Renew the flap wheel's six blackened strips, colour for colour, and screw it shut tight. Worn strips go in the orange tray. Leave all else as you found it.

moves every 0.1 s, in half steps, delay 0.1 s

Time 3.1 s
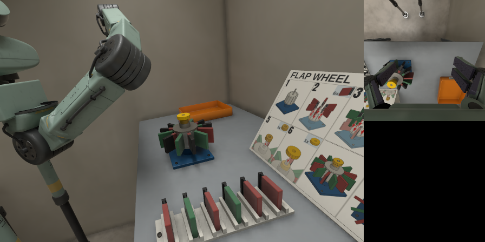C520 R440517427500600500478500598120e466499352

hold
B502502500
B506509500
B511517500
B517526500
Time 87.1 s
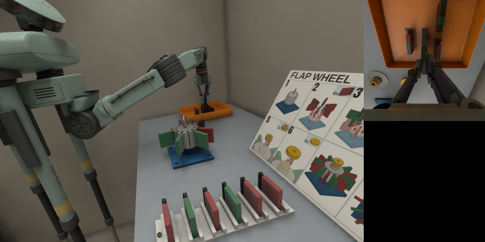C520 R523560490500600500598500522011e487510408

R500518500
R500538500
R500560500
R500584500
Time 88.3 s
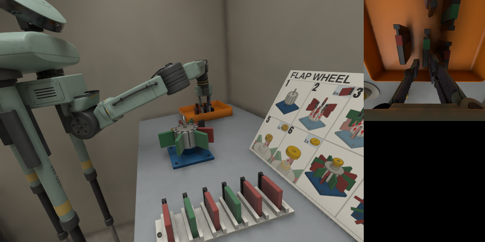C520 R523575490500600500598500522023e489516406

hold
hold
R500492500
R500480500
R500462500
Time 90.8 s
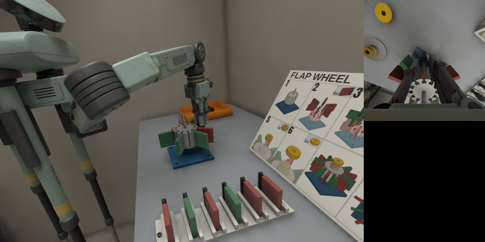C520 R509561409500600500568500426023e455511337

R500504500
R500500500
hold
hold
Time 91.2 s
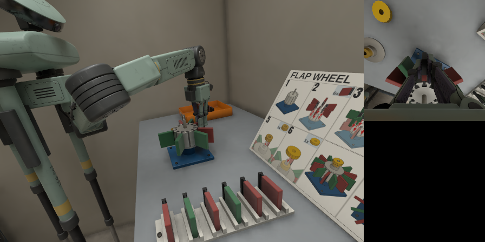C520 R509562409500600500567500426012e455512337

hold
hold
hold
hold
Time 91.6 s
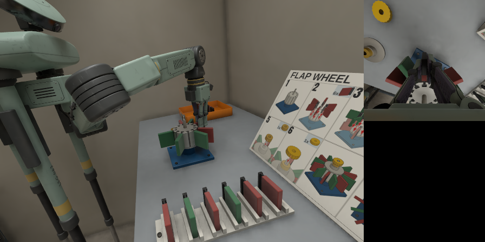C520 R509562409500600500567500426011e455512337

R500490500
R500476500
R500458500
R500444500
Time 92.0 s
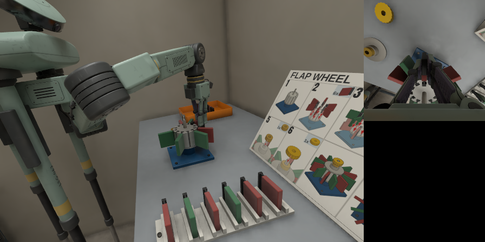C520 R509557409500600501567500426011e455510338

R500438500498500502500
R500438504
R500442526500496500500
R501450554500488498500
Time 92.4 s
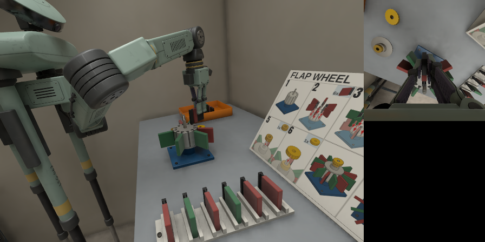C520 R509544411500600500568500427011e455504342

R503466590500474500500
R504484620500460500500
R504496636500454500500
R504502642500452500500
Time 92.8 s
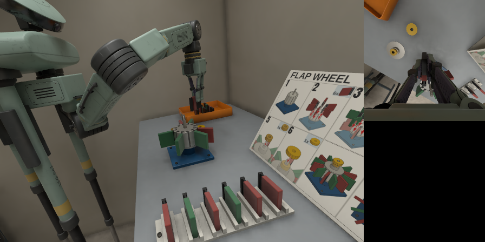C520 R510540434500600499584500446011e468500357

R504506644502452500500
R504510642502454498500
R504510640502456498500
R504512644502452498500
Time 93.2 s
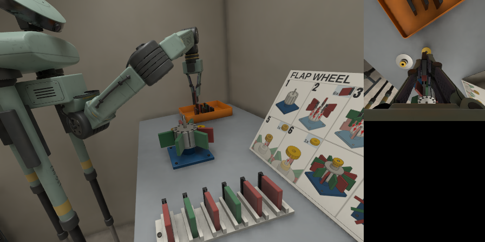C520 R510541464499600499597501477011e480502382

R506524638502450498500
R504540630502450498500
R502562606502456500500
R503576576502464498500
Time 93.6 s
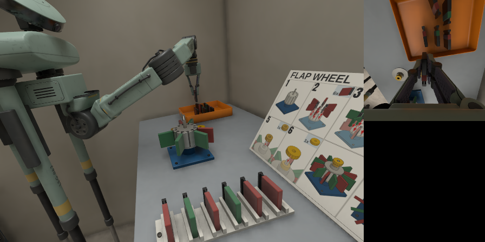C520 R511549490499600499599501511011e486508406

R503570540502478498500
R502552516
R502526504502496500500
hold
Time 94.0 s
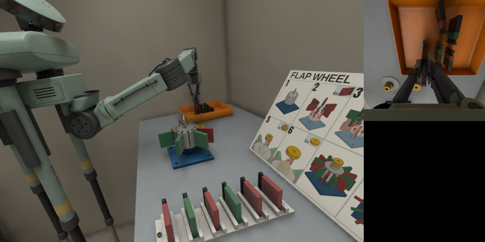C520 R511559496500600500598500522011e488513410

R502502498500500500500
hold
R498500500
R486496498
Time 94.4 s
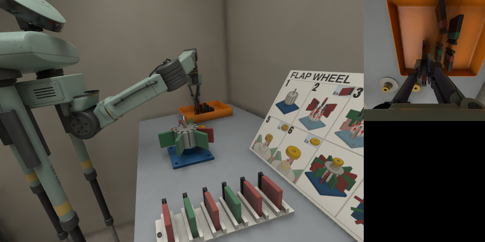C520 R511560496500600500598500522011e488513410

R470494496
R454494491
R448500491
R462528493
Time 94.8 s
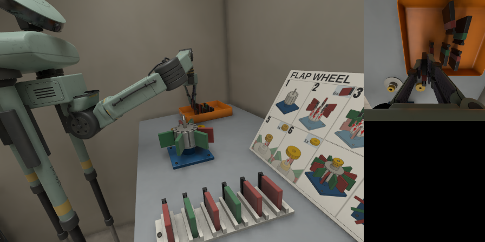C520 R503559494501600500598499522011e488512406

R482556496
R496570498
R500564500
R500544500
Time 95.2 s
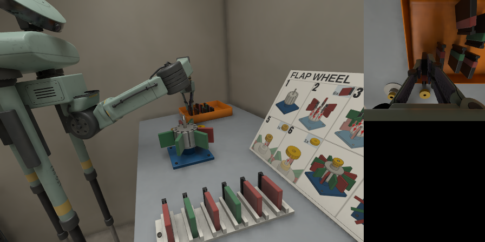C520 R500571494500600500598500522011e490517405

R500530500500500500512
R500514500
hold
hold
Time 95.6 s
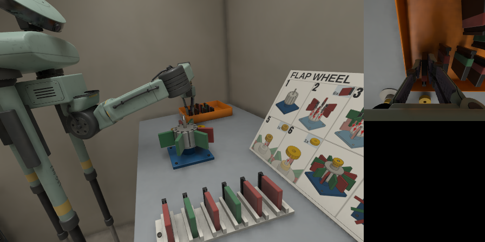C520 R500575494500600500598500522023e490519404

hold
hold
R500486500
R500466500
R500434500
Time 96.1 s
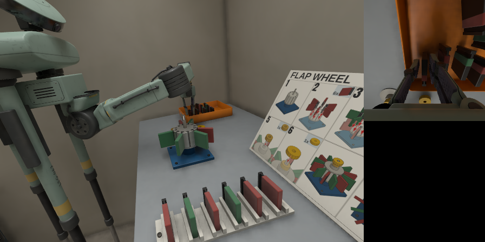C520 R500573494500600500598500522023e490517404

R502408500
R500392502
R500396498
R500412476
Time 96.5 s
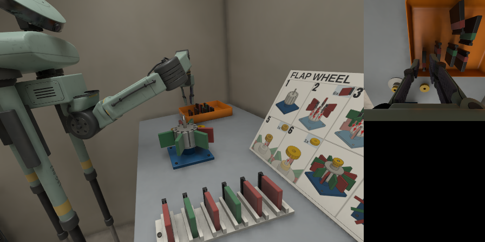C520 R500554494500600500598500522023e486508406

R499432450
R497454412
R496472384
R494486368
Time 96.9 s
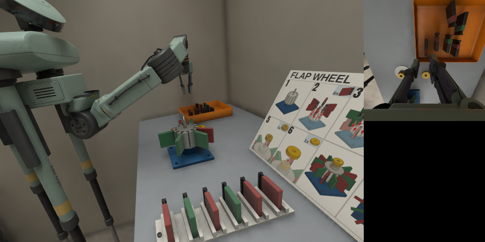C520 R500541481500600500598500522023e483503392

R494494366
R494500366
R496502366
R496502366
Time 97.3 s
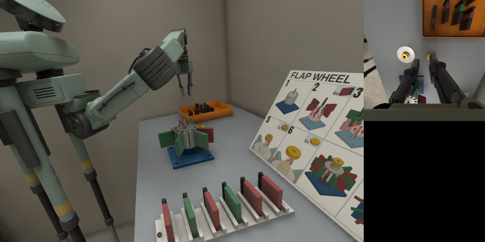C520 R499540453501600501598499522023e476506366

R494500366
R494500364e428512397
R494502364e416504403
R494500362e409504410
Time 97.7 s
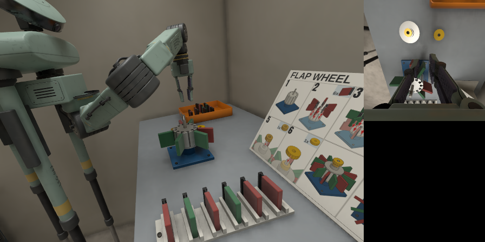C520 R498540425500600500598499522023e462509344

R496500368e405502422
R496500366e399500430
R494500364e397496442
R494500366e403498452
